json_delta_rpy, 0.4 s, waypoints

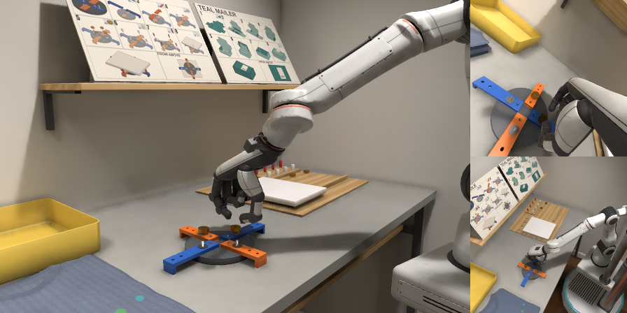R 436 421 51, 0 -1 -100, 97 23 -1, 14, tips 24 42 154, 25 92 156, 9 62 105, -14 57 93, -30 55 84. Base. Camera -263 913 358, 81 -56 -18, -57 -82 0

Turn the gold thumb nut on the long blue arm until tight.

{"arm": {"position": {"x": 0.6, "y": 0.5, "z": -2.4}, "rotation": {"roll": 0.3, "pitch": 0.0, "yaw": 0.0}, "grip": 0.11, "thumb": {"thumb_x": 0.0, "thumb_y": -1.3, "thumb_z": 0.5}, "index": {"index_x": 0.0, "index_y": 1.0, "index_z": 0.5}, "middle": {"middle_x": -0.1, "middle_y": 0.2, "middle_z": 1.1}, "ring": {"ring_x": -0.4, "ring_y": 0.1, "ring_z": -0.1}, "little": {"little_x": 0.4, "little_y": 0.1, "little_z": 0.1}}, "base": {"forward": -0.1, "left": 0.1, "turn_left": 0.0}}
